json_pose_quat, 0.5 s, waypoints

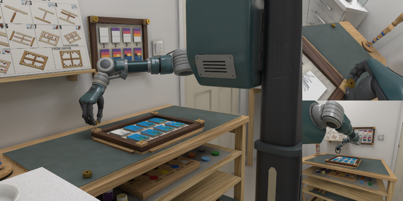R 567 93 82, 0 0 -100, -21 98 0, 19, tips 15 30 124, 23 63 125, 6 63 125, -10 43 56, -22 42 51. Base. Camera -318 698 357, 68 -71 -19, -73 -69 -4
{"arm": {"position": [0.567, 0.093, 0.082], "rotation": [0.001, 0.106, -0.994, 0.001], "gripper": 0.019, "thumb": [0.015, 0.030, 0.124], "index": [0.023, 0.063, 0.125], "middle": [0.006, 0.063, 0.125], "ring": [-0.010, 0.043, 0.056], "little": [-0.022, 0.042, 0.051]}, "base": [0.000, 0.000, 0.000]}

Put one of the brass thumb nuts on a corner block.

{"arm": {"position": [0.567, 0.093, 0.078], "gripper": 0.004, "thumb": [0.016, 0.041, 0.122], "index": [0.023, 0.059, 0.124], "middle": [0.006, 0.057, 0.122], "ring": [-0.010, 0.044, 0.056], "little": [-0.021, 0.041, 0.051]}}
